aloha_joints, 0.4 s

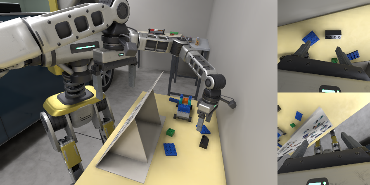R joints 100 22 -75 110 -75 104 -88, 340 -35 321, 0 0 -100, 0 -100 0, 110. L joints 81 53 -99 81 87 -74 30, 491 337 76, -1 0 -100, 2 -100 0, 84. Torso joints 409. Base. Camera 690 -303 532, -62 64 -45, 71 70 3
[1.415, 0.933, -1.731, 1.413, 1.523, -1.283, 0.516, 0.77, 1.746, 0.379, -1.316, 1.927, -1.301, 1.807, -1.540, 1.00, 0.409, 0.000, 0.000, 0.000]

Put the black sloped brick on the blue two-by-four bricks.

[1.360, 0.785, -1.714, 1.259, 1.515, -1.243, 0.744, 0.77, 1.745, 0.380, -1.316, 1.927, -1.301, 1.807, -1.540, 1.00, 0.409, 0.000, 0.000, 0.000]
